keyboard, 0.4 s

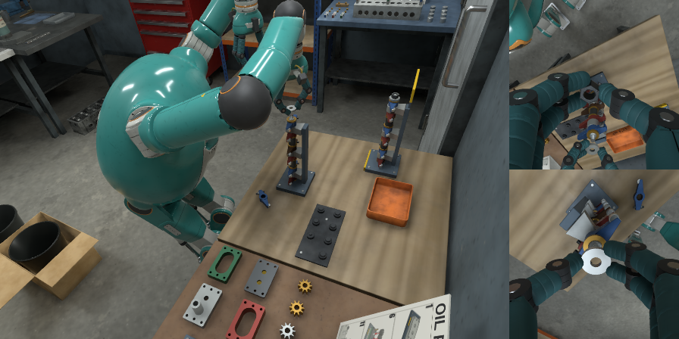R 55 484 771, 0 100 0, -94 0 -35, 19, tips 0 -18 145, 12 16 146, -12 18 146. L -50 410 910, -2 100 0, 82 1 57, 7, tips 0 12 145, 12 -12 146, -12 -14 147. Base. Camera 780, -7 68 73, 100 10 0

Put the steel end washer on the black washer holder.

R> d7 s40 e4 x15 L> x7
